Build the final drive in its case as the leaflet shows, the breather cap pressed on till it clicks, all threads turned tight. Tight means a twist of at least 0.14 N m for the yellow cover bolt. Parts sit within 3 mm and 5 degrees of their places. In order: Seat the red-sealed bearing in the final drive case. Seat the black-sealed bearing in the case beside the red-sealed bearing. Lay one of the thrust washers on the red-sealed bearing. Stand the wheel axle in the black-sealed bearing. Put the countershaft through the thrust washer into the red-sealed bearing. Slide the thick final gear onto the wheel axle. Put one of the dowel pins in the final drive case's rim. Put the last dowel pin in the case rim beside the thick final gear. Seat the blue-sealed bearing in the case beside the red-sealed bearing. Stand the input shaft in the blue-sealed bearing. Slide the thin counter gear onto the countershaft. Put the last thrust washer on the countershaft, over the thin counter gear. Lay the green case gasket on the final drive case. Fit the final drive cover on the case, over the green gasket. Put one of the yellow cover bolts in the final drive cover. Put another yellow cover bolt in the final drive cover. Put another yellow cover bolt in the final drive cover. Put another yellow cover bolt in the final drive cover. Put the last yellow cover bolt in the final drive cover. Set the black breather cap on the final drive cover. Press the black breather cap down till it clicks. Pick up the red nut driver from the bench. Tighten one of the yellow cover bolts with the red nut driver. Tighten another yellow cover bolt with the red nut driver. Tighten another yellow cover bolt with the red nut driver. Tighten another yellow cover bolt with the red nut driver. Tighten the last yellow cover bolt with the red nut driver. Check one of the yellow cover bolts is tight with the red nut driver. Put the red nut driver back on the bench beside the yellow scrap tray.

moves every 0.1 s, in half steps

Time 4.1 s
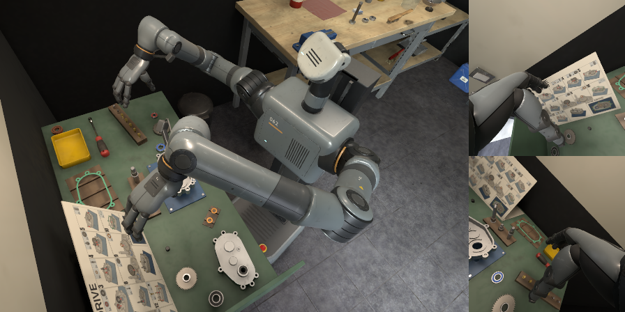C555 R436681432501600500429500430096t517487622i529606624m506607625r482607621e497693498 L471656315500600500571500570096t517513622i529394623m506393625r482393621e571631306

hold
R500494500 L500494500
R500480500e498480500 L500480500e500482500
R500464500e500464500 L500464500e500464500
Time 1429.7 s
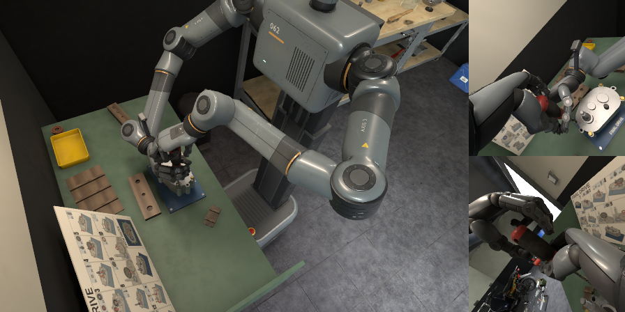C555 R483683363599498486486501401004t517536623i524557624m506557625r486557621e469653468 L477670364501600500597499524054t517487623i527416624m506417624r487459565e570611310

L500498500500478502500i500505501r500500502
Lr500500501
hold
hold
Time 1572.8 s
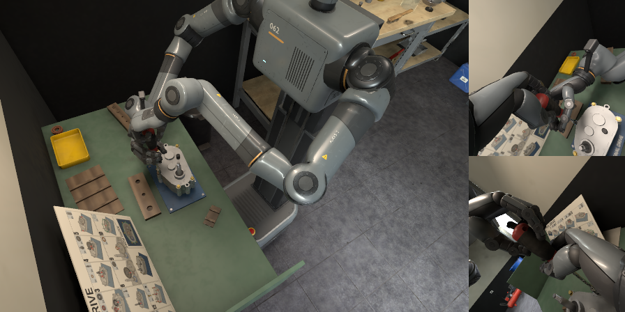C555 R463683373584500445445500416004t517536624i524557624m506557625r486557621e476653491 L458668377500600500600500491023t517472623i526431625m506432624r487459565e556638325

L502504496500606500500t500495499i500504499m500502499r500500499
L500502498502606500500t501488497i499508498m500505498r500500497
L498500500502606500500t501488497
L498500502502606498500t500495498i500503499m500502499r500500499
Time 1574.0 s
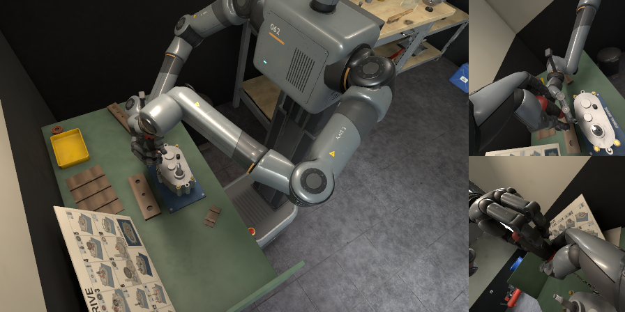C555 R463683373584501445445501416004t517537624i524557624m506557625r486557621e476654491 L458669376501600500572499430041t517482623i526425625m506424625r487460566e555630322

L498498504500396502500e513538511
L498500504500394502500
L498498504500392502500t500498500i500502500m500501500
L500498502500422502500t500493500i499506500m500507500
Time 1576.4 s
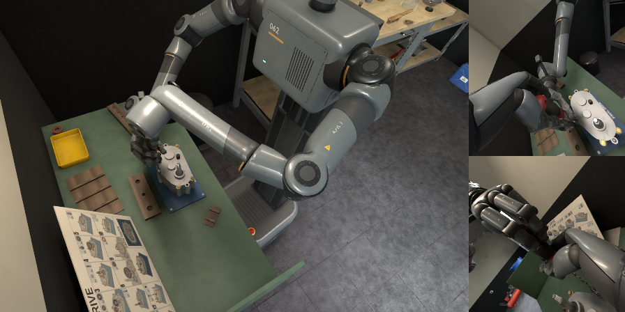C555 R463683373584500445445501416004t517536624i524557624m506557625r486557621e476653491 L458669376501600499560499420041t517482623i526425624m506424625r487460567e552627323

L502498504502394502500
L498498506500392502500e519544509
L498500504500392502500
L498498502500390502500
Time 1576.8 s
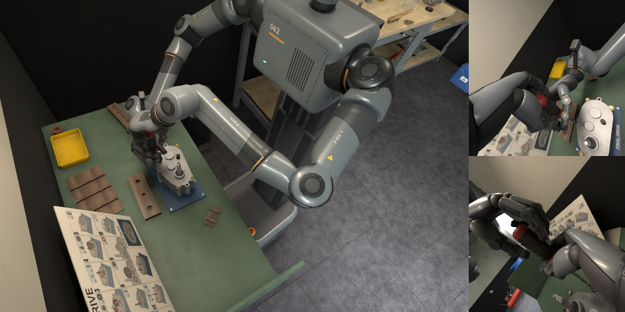C555 R463683373584500445445500416004t517536624i524557624m506557625r486557621e476653491 L458669376501600501599499487041t517482623i526425624m506424625r487460567e557637324

L500496502498414502500
L500496502498458502500
hold
hold
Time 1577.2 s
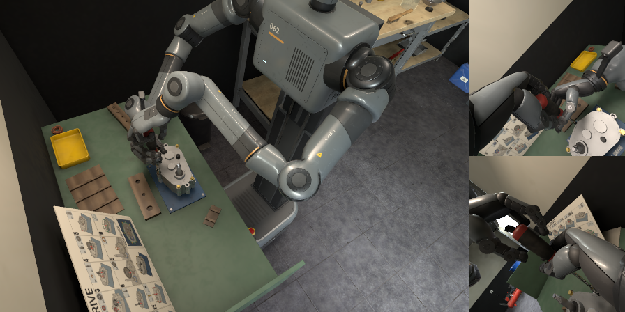C555 R463683373584500445445500416004t517536624i524557624m506557625r486557621e476653491 L458669377500600501597500526041t517482623i526425624m506424625r487460567e553640329

L500500498
hold
Lt500497500i500502500m500503500
Lt500492500i499508500m500508500
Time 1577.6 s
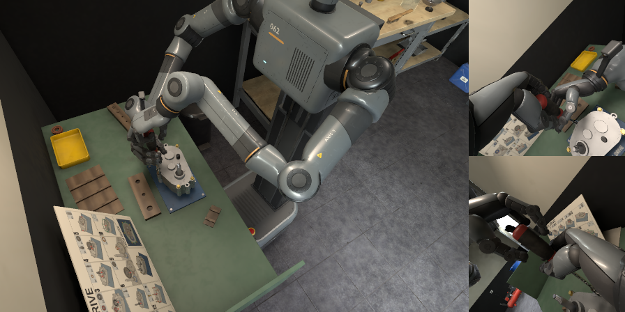C555 R463683373584500445445500416004t517536624i524557624m506557625r486557621e476653491 L458669376500600500597500526040t517482623i526425624m506425625r487460567e553640329

L500500500500502500500t500499500i500501500m500501500
L502500500500504500500t500495500i500502500m500502500r500500499
L502500500500504500500t500498500i500503500m500504500r500500499
L500500500500504500500m500505500r500499500
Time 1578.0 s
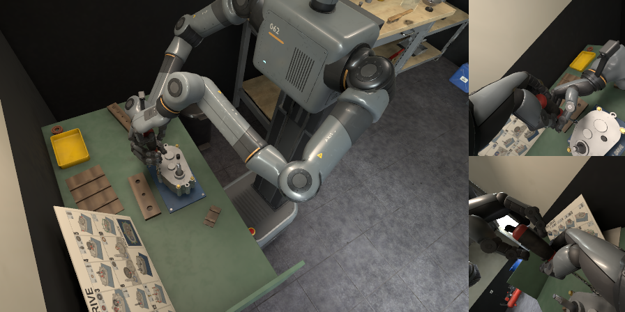C555 R463683373584500445445501416004t517536624i524557624m506557625r486557621e476653491 L458669376500600500597500524031t517477623i526429625m506429625r487460566e553640329

L500500500500510500500t500497500i500505500m500505500r500500501
L500500500500546500500t500497500i500504500m500500499
L502500498500586500500t499497500m500499500
L502500496502604500500m500503499r500500499
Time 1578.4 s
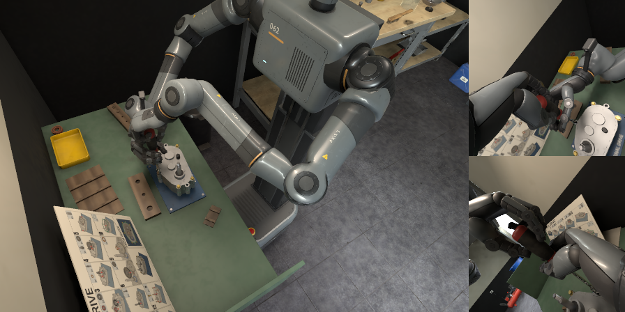C555 R463683373584500445445500416004t517536624i524557624m506557625r486557621e476653491 L458669377501600500599499489025t517474623i525434625m506432624r487460567e557637325

L500500496502606500500t500493499i500503499m500506499r500500497
L498498498502606500500t501488497i500506498m500508498
L498498500502606500500r500500497
Ri500499500 L498498502502606500500t500487497i500506499m500507498r500500497
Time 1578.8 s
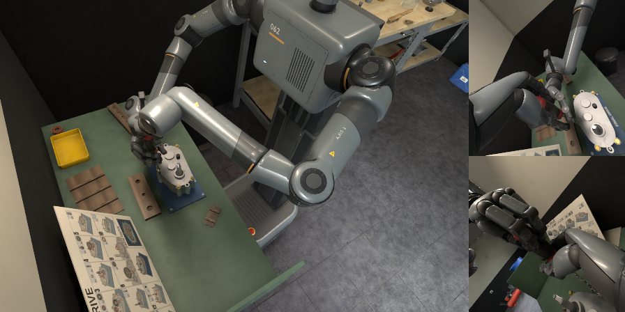C555 R463683373584501445445501416005t517536624i524558625m506557625r486557621e476653491 L458669376500600500562500422017t518470623i525437624m506435624r487460564e553629323

L500500502502600500500m500507498r500500497
L502498502502564500500r500500497
Lt500493498r500500497
Lt500495499i500502499m500506498
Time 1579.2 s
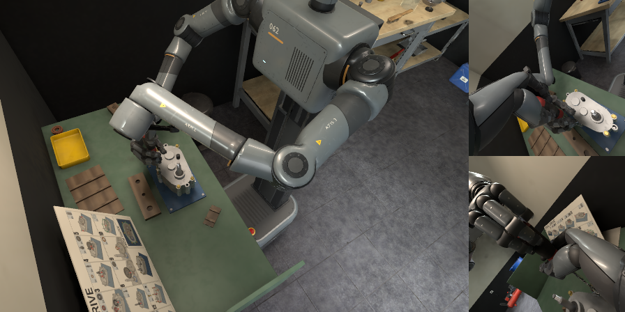C555 R463683373584500445445501416004t517536624i524557625m506557625r486557621e476653491 L458669377500600501519501402017t518470623i525438624m506434625r487460560e545626329

L502500498t499497499i500500499m500505498r500499497
Lt499498500i500499500m500504499r500499499
L500500500500502500500t500498500i500500501m500501500r500500501
L500500500t500499500m500501500
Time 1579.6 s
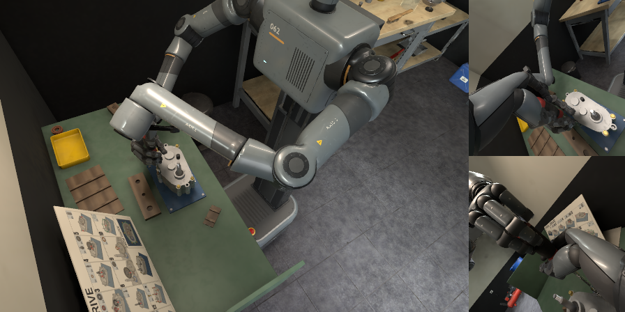C555 R463683373584500445445501416004t517536624i524557625m506557625r486557621e476653491 L458669376500600501518501402021t518473624i525437624m506433625r487459559e544626329

Lt500499499i500499500m500500499
L502502498500492500500t500500499i500498499m500499499
L500502498500454500500t500501499i500497499m500498499
L500500498498414500500t500505500i501492500m500495500r500500501
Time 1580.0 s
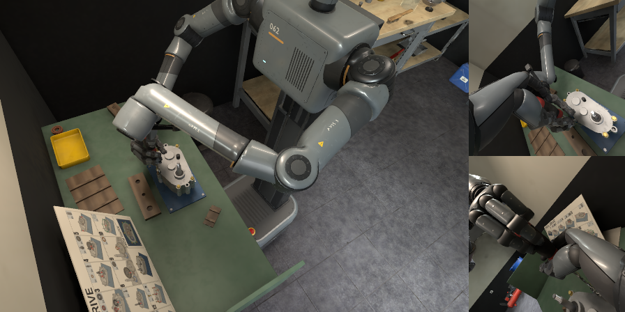C555 R463683373584500445445501416004t517536624i524557625m506557625r486557621e476653491 L458669376500600500532500405024t518473623i525436624m506430625r487459560e547627326

L502500498500396500500t500509501i501487501m500492500r500500504
L504498500502396500500t499507501i501488501r500500505
L502498504502398502500i501495500m500496499r500500505
L500500506500396502500m500500499
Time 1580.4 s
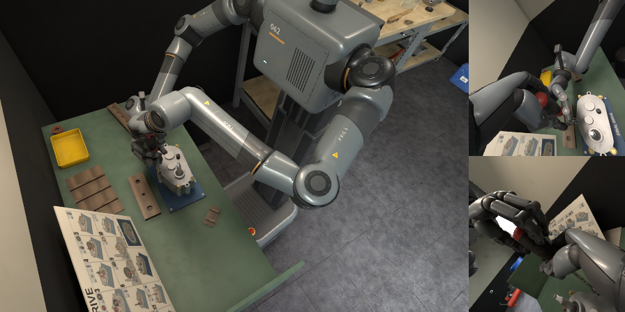C555 R463683373584501445445501416004t517536624i524557625m506557625r486557621e476653491 L459669376501600500589499455042t517481624i526423625m506423625r487460565e557630321

L498500504500394502500t500501500m500501500r500500502
L498500502500396502500i500501500m500502500
L500500502500428502500
L500498502498470502500
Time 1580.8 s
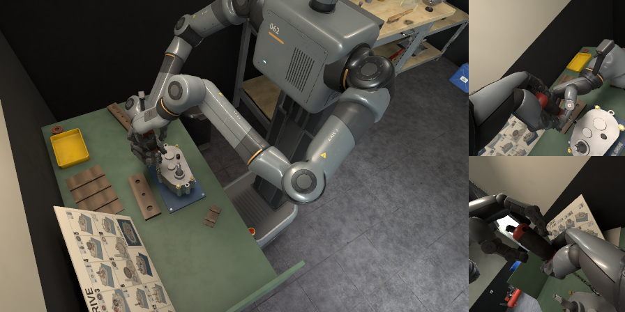C555 R463683373584500445445500416004t517536624i524557625m506557625r486557621e476653491 L458669376500600501597500522041t517482624i526424624m506424624r487460566e554637326

L500498500498494500500
hold
hold
hold
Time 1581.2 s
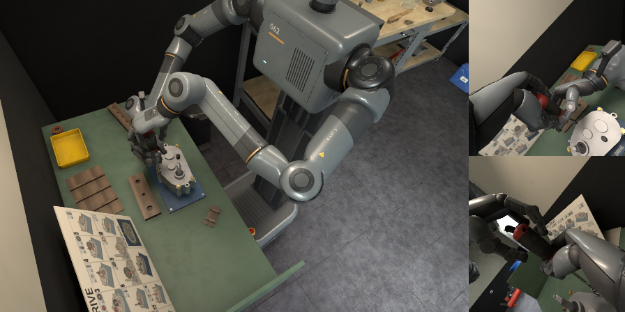C555 R463683373584500445445501416004t517536624i524557625m506557625r486557621e476653491 L458669376500600501597500525041t517482624i526425624m506424624r487460566e553637327

R504500500
R508500499
hold
hold
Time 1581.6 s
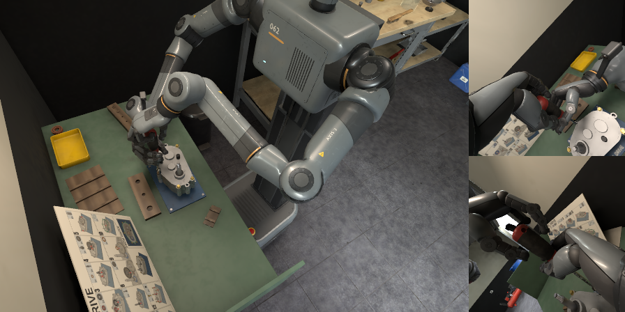C555 R464683373584500445445500416004t517536624i524557625m506557625r486557621e476654491 L458669376500600500597500525041t517482624i526425624m506424624r487460567e553637327

hold
hold
hold
hold
L500502500500536500500
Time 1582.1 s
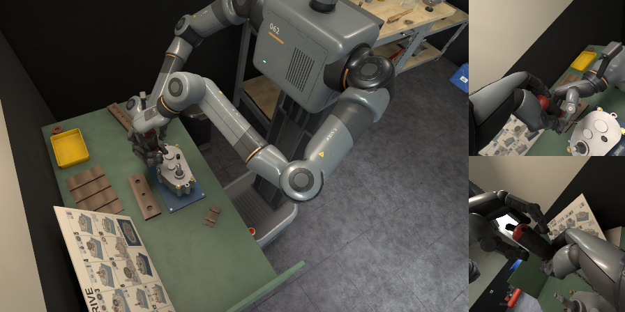C555 R464683373584500445445501416004t517536624i524557625m506557625r486557621e476654491 L458669376500600500597500525041t517482624i526425624m506424624r487460567e553637327

L498502500500572500500
L498500498500586500500
L498496498500580500500t500497500i500502500m500502500
L500496500502552500500t500492500i499507500m500508500
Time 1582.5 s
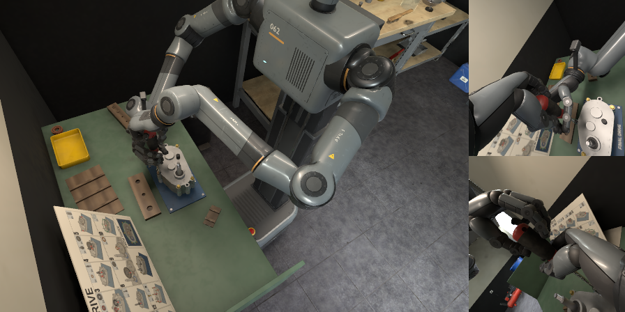C555 R464683372584500445445501416004t517536624i524557625m506557625r486557621e476654491 L458669376500600500595500469040t517481624i526425624m506425624r487460567e557632322

L500498500502522500500t500498500i500500501m500501500
R500500502 Lt500494499i500502500m500502500r500500499
L500500500500502500500t500497500i500503500m500503500r500501500
L500500500500504500500t500496500i499506500
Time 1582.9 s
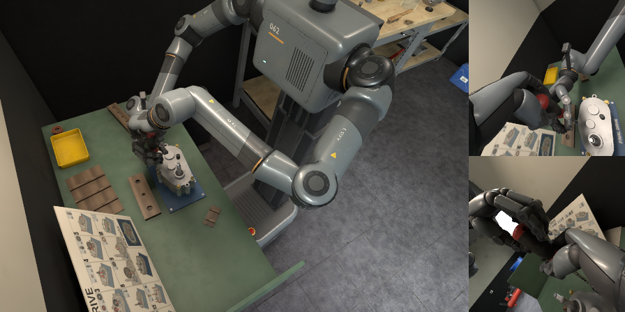C555 R464683373584500445445500416004t517536624i524557625m506557625r486557621e476654491 L458669376500600500591500459030t517475623i526429625m506429624r487460566e557631321

L500500500500510500500t500497500m500505500r500500501
L500500500500536500500t500499500i500501500m500501500
L500500500500566500500t500494499i500503499m500503499r500499499
L500500498500580500500t501489497i500506498m500505498r500500497
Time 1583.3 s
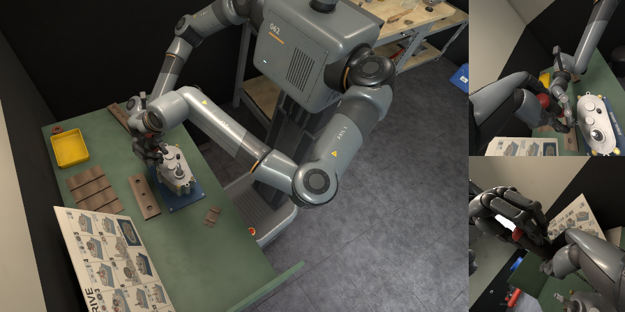C555 R464683373584500445445500416004t517536624i524557625m506557625r486557621e476654491 L458669376500600500577500436024t517473623i525432625m506433624r487460567e555628321

L500500500502584500500t501487497m500506498
L500498500502584500500t500493498i500503499m500502499r500500499
L500500502500578500500t500505500i500495500m500495500r500500501
L500500502500550500500t499512501i501492501m500491501r500500502
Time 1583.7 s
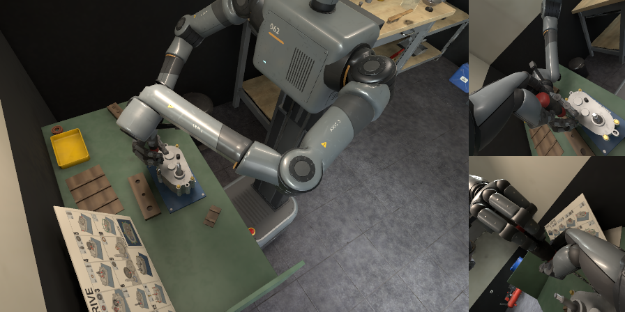C555 R464683372584500445445501416005t517536624i524557625m506557625r486557621e476654491 L458669376499600501526501403021t517470622i525432624m506434624r487460565e546625327

L502502500500512498500t500513501i501493500m500491501r500500502
L502500498498456498500t500508501
L500500496498410500500i500498500
L504500498500396502500t500501500e561524460
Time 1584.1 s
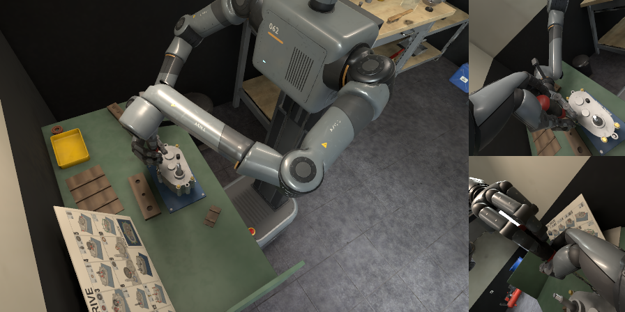C555 R463683373584500445445501416004t517536624i524557625m506557625r486557621e476654491 L458669376501600499550499413040t517482624i526425624m506425625r487460566e550626324

L504498502500394502500e550542482
L500498504500394502500
L498500504500396502500
L498500504500394502500
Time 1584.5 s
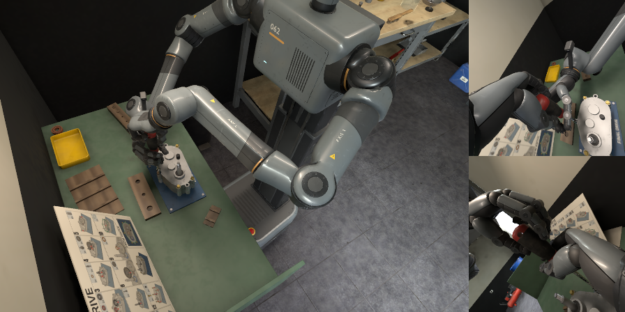C555 R464683373584500445445500416004t517536624i524557625m506557625r486557621e476654491 L458669376501600500596499474041t517482623i526424625m506425625r487460566e557634322

L498500502500394502500t500498500i500502500m500502500
L500496502500428504500t500493500i499507500m500507500
L500498502t500499500i500502500m500502500
L500500500t500495499i500502499m500502499r500500499
